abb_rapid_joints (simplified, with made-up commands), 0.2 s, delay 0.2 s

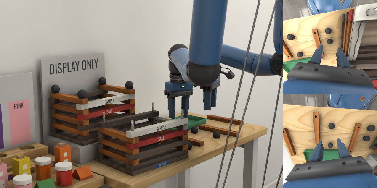R joints 4 -8 108 -1 -100 -18, 388 -241 928, 1 -1 -100, -24 97 -1, 46. L joints -40 8 91 0 -98 20, 392 -42 927, 0 0 -100, 33 94 0, 46. Torso joints 830. Base. Camera -595 1233 1323, 66 -72 -19, -74 -68 -1
T_ROB_R: MoveAbsJ [4.3,-7.6,108.1,-0.5,-100.1,-18.2], v10, fine, tool0;
T_ROB_R: g_MoveTo 45.7;
T_ROB_L: MoveAbsJ [-39.5,7.6,91.0,0.0,-98.3,20.1], v10, fine, tool0;
T_ROB_L: g_MoveTo 45.7;
Set_torso [830.1];
Set_base [0.0,0.0,0.0];

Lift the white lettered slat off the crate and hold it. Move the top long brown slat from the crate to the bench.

T_ROB_R: MoveAbsJ [-12.2,-1.4,113.2,-0.1,-111.8,-20.4], v400, fine, tool0;
T_ROB_L: MoveAbsJ [-29.6,-3.2,111.3,0.1,-108.3,-16.5], v500, fine, tool0;
Set_base [0.0,-0.1,0.0];
